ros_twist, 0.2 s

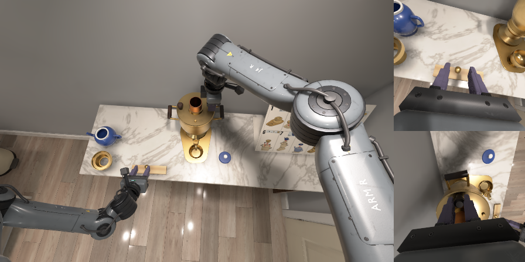R 586 -26 261, 0 0 -100, -100 -9 0, 24. L 330 258 95, 71 3 -71, 4 -100 0, 44. Base. Head 5 69. Camera 215 4 918, 36 3 -93, 8 -100 0

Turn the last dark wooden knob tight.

right_twist: {linear: {x: 0.000, y: 0.000, z: 0.000}, angular: {x: 0.02, y: -0.01, z: -1.18}}
right_gripper: {position: 0.018}
left_twist: {linear: {x: 0.000, y: 0.000, z: 0.000}, angular: {x: 0.00, y: 0.00, z: 0.00}}
left_gripper: {position: 0.044}
cmd_vel: {linear: {x: 0.000, y: 0.000}, angular: {z: 0.00}}
head: {pan: 0.00, tilt: 0.00}
